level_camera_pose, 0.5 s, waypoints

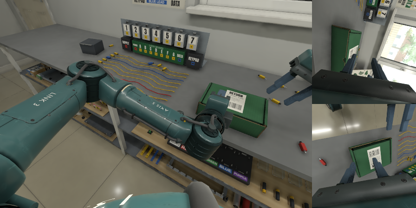R 369 269 330, -32 93 21, -81 -38 45, 50. L 200 301 342, 50 21 84, 10 -98 18, 45. Base. Head 15 43. Camera 447, 0 68 73, 100 0 0
R592567333468593521419462545050 L550575335550521584510402518045 B500500500 E500500

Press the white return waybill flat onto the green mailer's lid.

done
